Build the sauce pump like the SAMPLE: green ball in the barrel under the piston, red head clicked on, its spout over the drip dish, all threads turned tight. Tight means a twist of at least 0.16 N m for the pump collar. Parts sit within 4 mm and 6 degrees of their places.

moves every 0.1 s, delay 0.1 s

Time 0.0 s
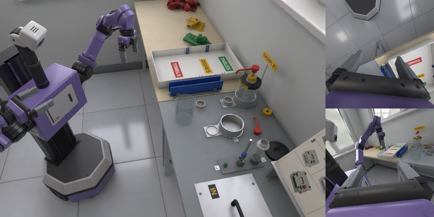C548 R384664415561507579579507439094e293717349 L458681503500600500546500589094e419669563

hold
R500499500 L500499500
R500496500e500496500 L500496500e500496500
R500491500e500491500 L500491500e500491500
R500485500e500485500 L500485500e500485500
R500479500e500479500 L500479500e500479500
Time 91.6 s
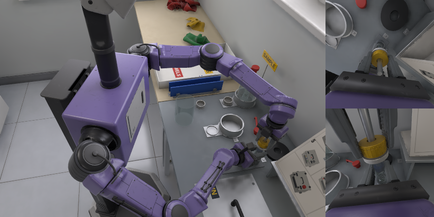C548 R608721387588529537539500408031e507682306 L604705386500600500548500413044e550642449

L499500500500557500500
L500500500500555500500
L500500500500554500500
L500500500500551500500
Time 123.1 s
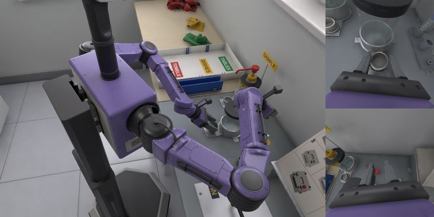C548 R613683411569565533543500410030e554647312 L565729428575566498498500400049e480670498

L499512499
L499515499
L499514500
L500510500
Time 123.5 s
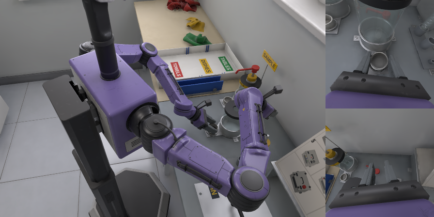C548 R613683411569565533543500410030e554647312 L564733428575566498498500400049e480672497

hold
hold
hold
L500500500500500500513
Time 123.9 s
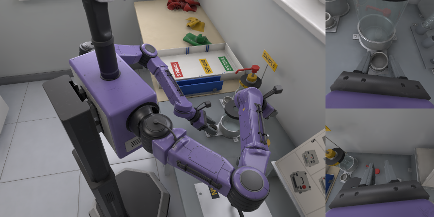C548 R613683411569564533543500410030e554647312 L565734428576565498498500400049e480673497

hold
L500500500
hold
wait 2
R496499488500497500538 L496489500
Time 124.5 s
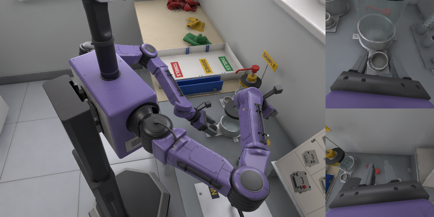C548 R613683411569564533543500410030e554647312 L565734428576566498498500400062e480673497

R491499475500493501500 L492478503e497490510
R486499457499487502500 L488469513500498500500
R481500446498483503500 L486468526500496500500
R480510443498479503500 L485471543500493500500
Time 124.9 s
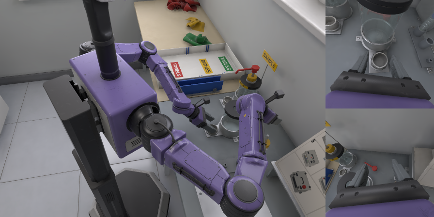C548 R610683401564566539553500415068e544647301 L562727431576566499499500400062e478669501

R480520448498478503500 L485474556500491500500
R485529461498481503500e455499472 L485476564500490500500
R490529475499485502500e472498485 L485478568500489499500
R494522487499490502500e486498492 L485478569500489499500
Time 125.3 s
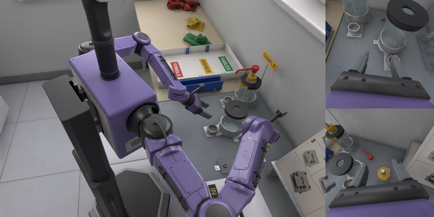C548 R605690387552569550570500428068e528647291 L557719449575565507509500400062e469663512

R497514494e494499496 L485479570500489500500
Re498500498 L485478569501489500500
L484478569501489500500
L484478569501488500500
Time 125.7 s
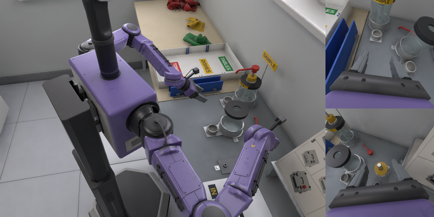C548 R604694386549569553573500432068e527647290 L552712471574565516521500402062e455657522

L484478569500488500500
L484478568500489500500e454487516
L484478568500489500500e454491513
R500500500 L485478567500489500500e457491510
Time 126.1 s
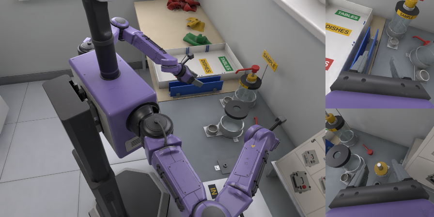C548 R604694386549570553573500432068e527647290 L547705492572565525533500405062e441653527

L485479563501490499500
L487483554501491499500
L490487542501493500500
L494491527
